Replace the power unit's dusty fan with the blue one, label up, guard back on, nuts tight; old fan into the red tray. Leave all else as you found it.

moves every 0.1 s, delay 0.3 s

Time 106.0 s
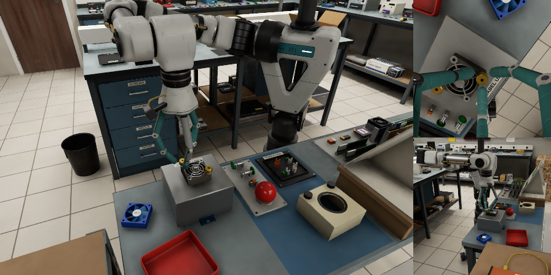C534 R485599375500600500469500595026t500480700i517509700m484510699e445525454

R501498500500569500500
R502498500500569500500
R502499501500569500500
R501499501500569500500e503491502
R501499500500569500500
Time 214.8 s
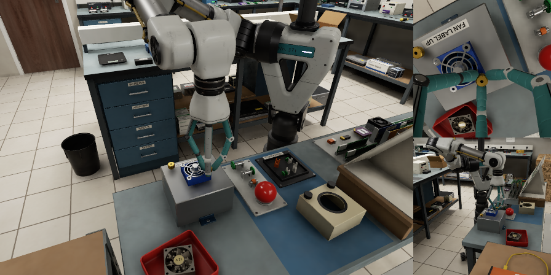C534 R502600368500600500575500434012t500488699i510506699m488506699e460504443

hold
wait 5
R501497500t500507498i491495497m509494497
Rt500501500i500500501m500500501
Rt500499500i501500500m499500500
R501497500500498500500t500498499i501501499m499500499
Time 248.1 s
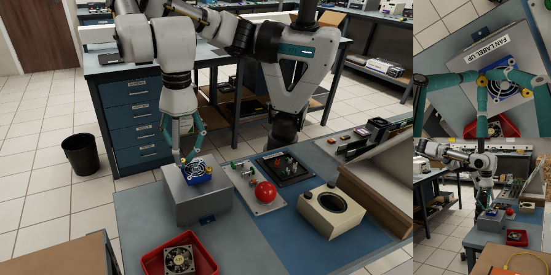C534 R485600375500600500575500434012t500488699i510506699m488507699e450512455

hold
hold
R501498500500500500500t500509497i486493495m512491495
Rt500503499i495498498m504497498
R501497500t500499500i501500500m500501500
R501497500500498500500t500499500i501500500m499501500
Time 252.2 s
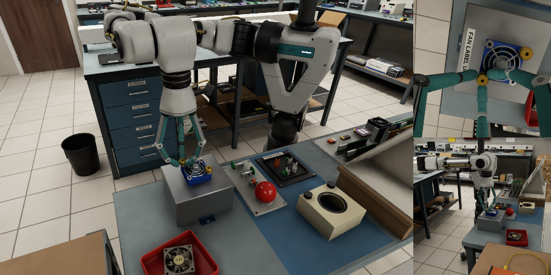C534 R485599375500600500509500400015t500487700i512507700m488507699e443533453

R502499500499568500500t500516494i480490492m516489493
R501499500499569500500
R501499500500569500500e500493503
R501499500500569500500
R501499500500569501500
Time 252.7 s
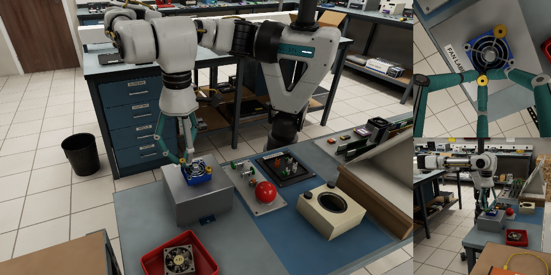C534 R485600375500600500436500423012t500488700i511506699m489507699e444531453

R501499500500569501500
R501499501500569501500e501492503
R501499501499569500500
R501499501499568500500
R501499501500568500500
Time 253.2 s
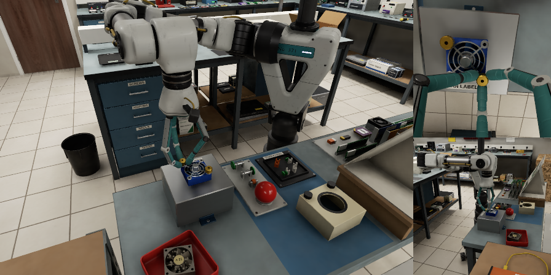C534 R485600375500600500401500517012t500488699i511507699m489506699e444528453

R501499501500569500500e502493501
R501499501500569500500
R501498501500569501500
R501499501500569501500e503490501
R501499501500569500500
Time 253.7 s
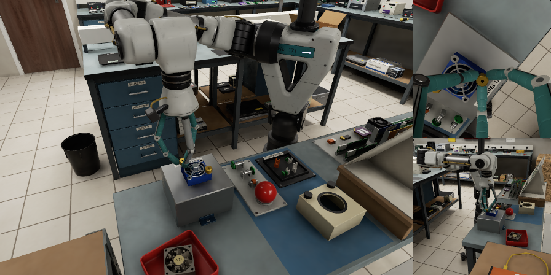C534 R485600375500600500464500593012t500488699i511507699m489506699e445525454

R501499501500569500500i483489493m517491493
R502499501500568500500e503490502
R502499500500568500500
R502499501500569501500
R502499501500569501500
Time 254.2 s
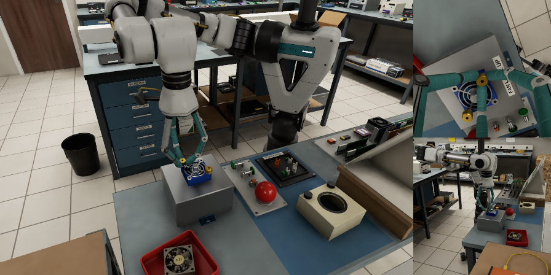C534 R485600375500600500562500579012t500488699i510507699m489506699e446521454

R502499501500569500500e504489502
R502499500500569500500
R502498500499567500500
R502499500500559501500
R502499500500548500500
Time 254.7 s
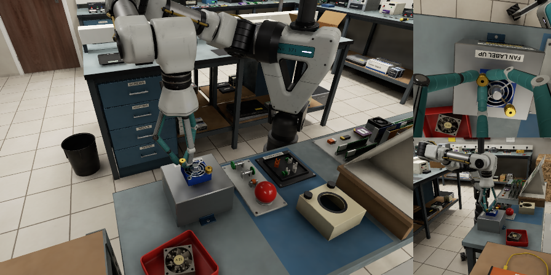C534 R485600375500600500599500487012t500488699i511507699m489507699e448516455

R501499500500531500500t500512496i485491494m514491494
Rt500510497i488492495m511492495
hold
Ri487492495
hold
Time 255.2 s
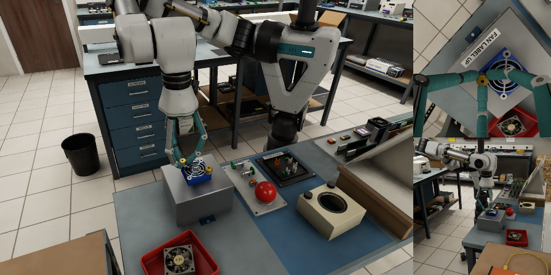C534 R485600375500600500556500417012t500488699i511507700m489507699e450511455

Rt500508498i490494497m508494497
R502498500t500503499i497498499m503498499
Rt500499500i501500500m499500500
R502497500t500499500i501501500m499501500
R501497500500498500500t500499500i501501500m499501500
R501497501500486500500t500498500i502501500m498501500
R501497501500472500500t500495500i504502500m496502500
R502498501500454500500e496508501
R501498500500442500500i502501499
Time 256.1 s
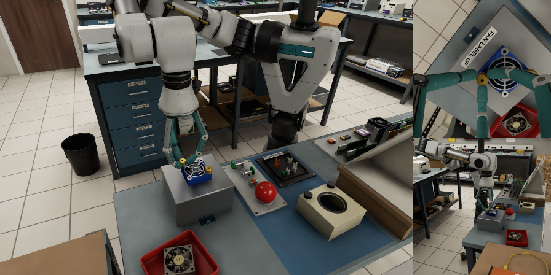C534 R485599375500600500555500417017t500486700i513508700m487508699e450511455

R502498500500435500500
R501499500500433500500
R501499500500432500500e495511500
R501499500500431500500
R502498501500431501500
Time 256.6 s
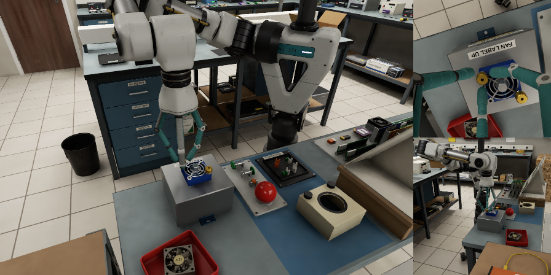C534 R485599375500600500595500469026t500481700i517509699m484510699e449515455

R502499501500431500500
R501499500500431500500
R501499500500431500500e496511500
R501499500500431500500
R502499501500432500500
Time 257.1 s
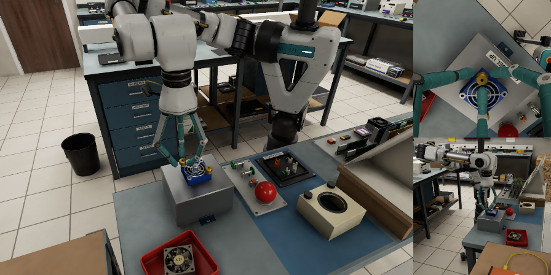C534 R485599375500600500575500566026t500481700i517510699m484510699e447520454

R502499501500432500500
R501499500500432500500e497508501
R502499501500431500500
R502499500500431500500
R502499500500431500500
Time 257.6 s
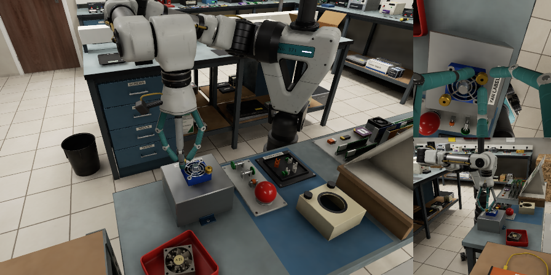C534 R485599375500600500482500598026t500481700i517510699m484510699e445524454

R501499500500431500500e497510500
R501499501500431500500
R502498500500431500500
R502499500500432500500e498507500
R501499500500432500500
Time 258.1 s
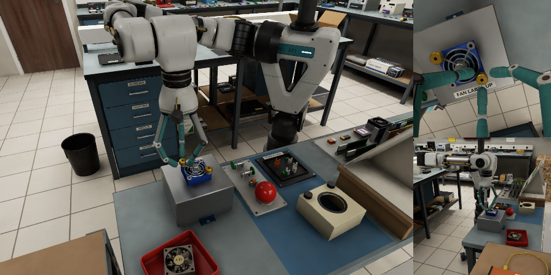C534 R485599375500600500406500535026t500481700i517510699m484510699e444528453

R501499501500431500500
R501499501500431500500
R502500500500431500500e499506499
R502500500500433501500t500504499i498499500m502499500
R502501500500441501500t500506499i496498500m504498500
